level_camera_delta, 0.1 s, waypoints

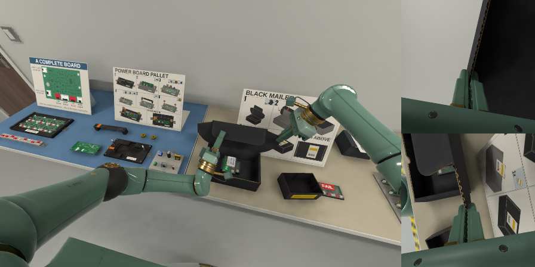R 307 449 410, -41 91 10, 24 0 97, 2. L 83 438 421, 44 -48 76, 13 87 48, 2. Base. Camera 633, 0 72 70, 100 0 0

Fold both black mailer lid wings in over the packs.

R501499499500500500498 L499501501498499500498 B500500500
